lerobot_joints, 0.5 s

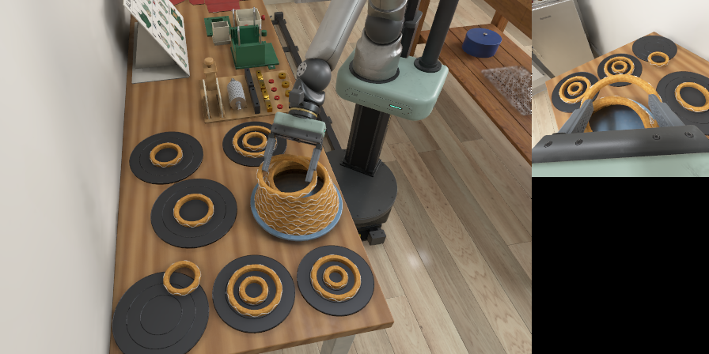R joints -4 26 -10 111 129 18 45, 690 3 966, 80 14 -58, 17 -99 0, 88. Torso joints 459. Camera 1236 255 1621, -58 -33 -75, -49 87 0
{"j1.pos": -4.5, "j2.pos": 26.2, "j3.pos": -9.6, "j4.pos": 111.4, "j5.pos": 129.5, "j6.pos": 17.8, "j7.pos": 44.5, "grip.pos": 80, "t1.pos": 459.3}

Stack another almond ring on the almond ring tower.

{"j1.pos": -9.7, "j2.pos": 24.0, "j3.pos": -13.8, "j4.pos": 118.0, "j5.pos": 136.8, "j6.pos": 20.7, "j7.pos": 37.8, "grip.pos": 82, "t1.pos": 459.3}
